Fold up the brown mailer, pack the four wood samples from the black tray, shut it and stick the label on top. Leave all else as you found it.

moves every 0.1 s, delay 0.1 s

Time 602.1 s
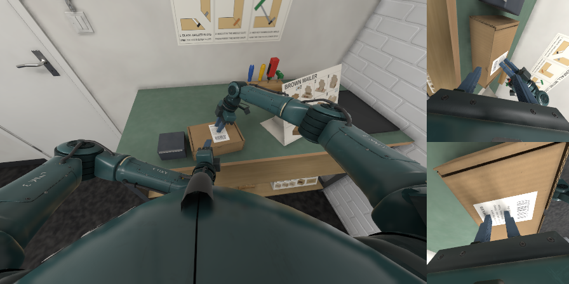C552 R500630372465594497523506403027e564566314 L494618332511544589489412545070e416579296 E496551

hold
R505487498500501500504e511490502
R512469496499500499516
R526462492 L500500500
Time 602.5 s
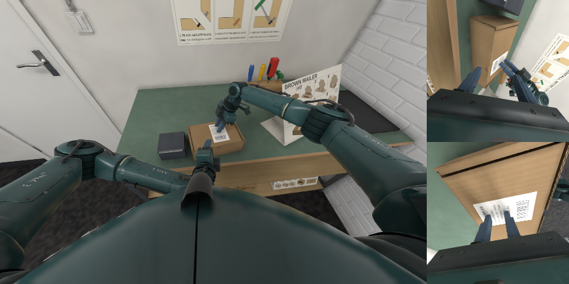C552 R501629371465594498523506403028e567565314 L494618331511544589489412546070e416579296 E496551

R538470487498499500520
R546475486497499500500
R545476485497499499517
R545476485497499499500
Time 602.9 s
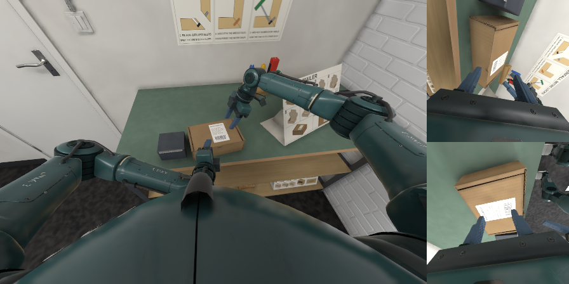C552 R515615367466594495524504403057e582559311 L494618332511544589489412545070e416579296 E496551

R543478486497499499500e533488484
R527486491e520491490
R510495496e507495497
R500500499499500500500
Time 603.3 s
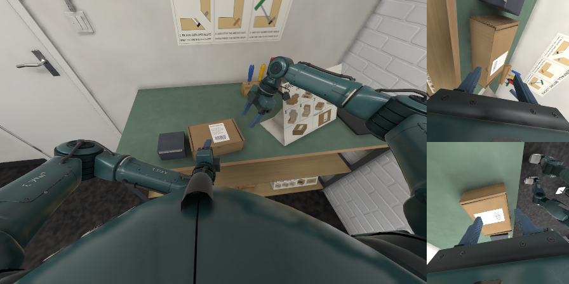C552 R531607361467594492525501403069e595555305 L494618332511544589489412545070e415579296 E496551

hold
R500500500
hold
hold
